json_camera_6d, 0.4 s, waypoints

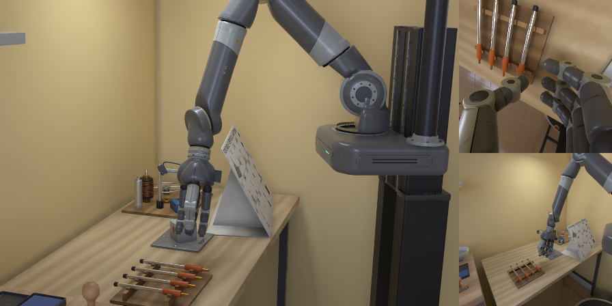R -101 188 1602, -11 98 -18, 3 19 98, 19, tips 0 -22 175, 30 20 178, 0 20 178, -30 20 178. Base. Camera 656, 2 -97 -22
{"arm": {"position": [-0.101, 0.188, 1.602], "rotation": [-0.993, -0.106, 0.046, 0.026, 0.185, 0.982], "gripper": 0.019, "thumb": [0.000, -0.022, 0.175], "index": [0.030, 0.020, 0.178], "middle": [0.000, 0.020, 0.178], "ring": [-0.030, 0.020, 0.178]}, "base": [0.000, 0.000, 0.000]}

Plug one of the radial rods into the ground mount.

{"arm": {"position": [-0.130, 0.211, 1.572], "rotation": [-0.960, -0.079, 0.267, 0.221, 0.370, 0.902], "gripper": 0.019, "thumb": [0.000, -0.022, 0.176], "index": [0.030, 0.020, 0.178], "middle": [0.000, 0.020, 0.178], "ring": [-0.030, 0.020, 0.178]}, "base": [-0.001, 0.000, 0.000]}
